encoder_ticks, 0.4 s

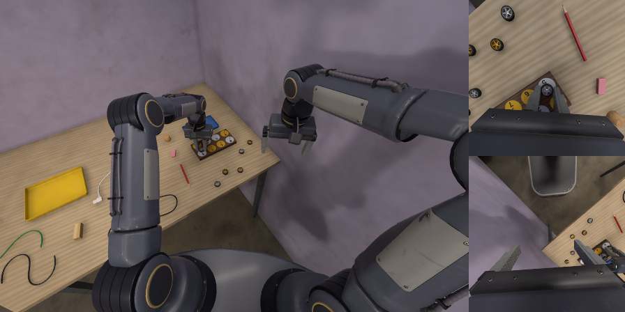R joints -26 23 -3 95 -18 72 31, 434 -100 274, 0 0 -100, 0 100 0, 110. L joints 0 61 -4 62 -18 65 8, 593 216 51, -12 -1 -99, 0 100 -1, 25. Torso joints 534. Camera 48 8 739, 60 6 -80, 11 -99 0
1747,2309,2017,3127,1841,2862,2402,110,2048,2740,2006,2755,1838,2784,2141,25,534

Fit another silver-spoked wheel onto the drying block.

1747,2309,2017,3127,1841,2862,2402,110,2051,2747,2005,2754,1837,2776,2141,19,534
